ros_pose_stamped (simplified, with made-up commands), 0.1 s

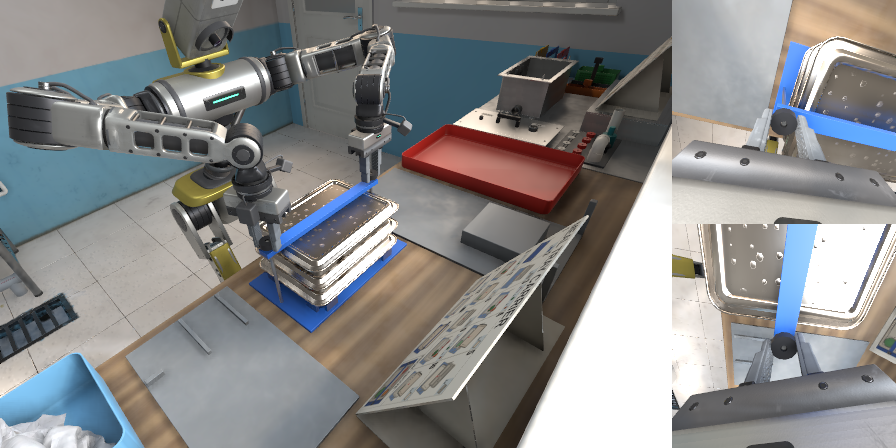R 459 -173 988, 0 0 -100, 92 39 0, 31. L 451 159 989, 0 0 -100, 6 -100 0, 33. Base. Camera 962 -453 1448, -58 54 -61, 72 69 -7
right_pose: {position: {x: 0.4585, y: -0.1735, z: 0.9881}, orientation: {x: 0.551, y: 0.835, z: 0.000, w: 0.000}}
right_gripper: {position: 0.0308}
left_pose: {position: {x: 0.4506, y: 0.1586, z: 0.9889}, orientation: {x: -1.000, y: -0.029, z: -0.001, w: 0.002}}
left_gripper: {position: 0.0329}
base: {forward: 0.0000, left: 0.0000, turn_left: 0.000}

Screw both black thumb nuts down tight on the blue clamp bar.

right_pose: {position: {x: 0.4579, y: -0.1728, z: 0.9892}, orientation: {x: 0.733, y: 0.680, z: 0.000, w: 0.001}}
right_gripper: {position: 0.0000}
left_pose: {position: {x: 0.4498, y: 0.1579, z: 0.9901}, orientation: {x: -0.978, y: 0.210, z: -0.002, w: 0.001}}
left_gripper: {position: 0.0003}
base: {forward: -0.0001, left: 0.0000, turn_left: 0.000}
